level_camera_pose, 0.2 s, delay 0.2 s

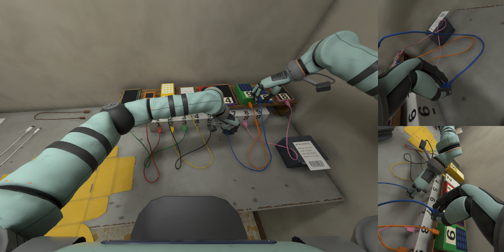R 266 327 356, 0 100 1, -98 0 21, 8, tips 12 28 104, 21 47 106, 5 49 105. L 169 461 303, 0 100 0, -100 0 -5, 11, tips 12 -26 105, 19 -50 105, 5 -50 105. Base. Head 0 48. Camera 535, 0 81 59, 100 0 0
R566582339500600501402500521008t500500500i500500500m500500500 L542615326500600500400500495011t500500500i500500500m500500500 B500500500 E500500

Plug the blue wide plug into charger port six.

R566582339500600501402500521000t503517494i497488495m499493497 L540622335500600501400500501000t502478492i500510496m500510495
